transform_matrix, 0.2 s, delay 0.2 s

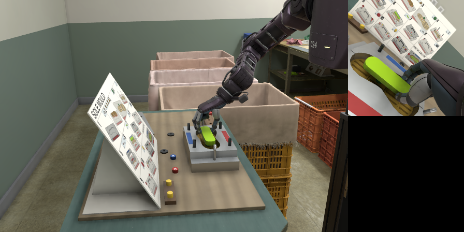R 379 -186 78, 12 3 -99, 99 -5 12, 27, tips 13 19 105, 20 58 106, 5 58 106, -9 36 47, -18 35 43. Base. Camera 607 784 483, -12 -93 -34, -99 13 -2
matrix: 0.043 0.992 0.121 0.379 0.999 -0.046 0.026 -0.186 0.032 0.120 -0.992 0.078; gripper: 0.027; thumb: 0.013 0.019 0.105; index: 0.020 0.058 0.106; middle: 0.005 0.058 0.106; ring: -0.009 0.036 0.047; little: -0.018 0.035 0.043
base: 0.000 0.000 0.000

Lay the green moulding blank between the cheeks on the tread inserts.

matrix: 0.043 0.992 0.121 0.379 0.999 -0.046 0.026 -0.185 0.032 0.120 -0.992 0.069; gripper: 0.012; thumb: 0.015 0.040 0.099; index: 0.019 0.046 0.102; middle: 0.005 0.049 0.103; ring: -0.009 0.035 0.047
